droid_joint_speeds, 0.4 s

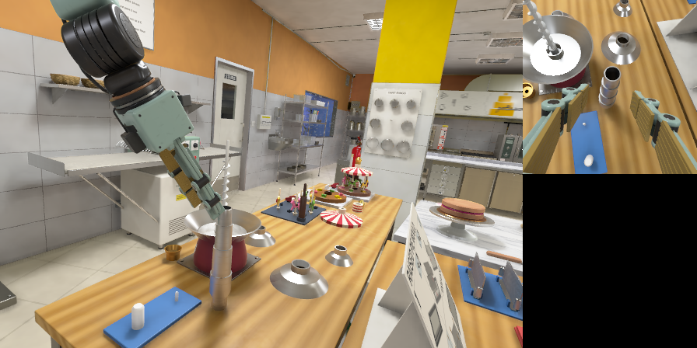R joints -10 26 127 85 23 56, 704 251 1153, 32 45 -84, 81 -58 0, 74. Torso joints 240. Camera 954 -295 1344, -22 95 -20, 97 24 9

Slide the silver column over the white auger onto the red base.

[-0.09, 0.22, -0.06, 0.50, -0.03, -0.45, 0.58, 0.000]
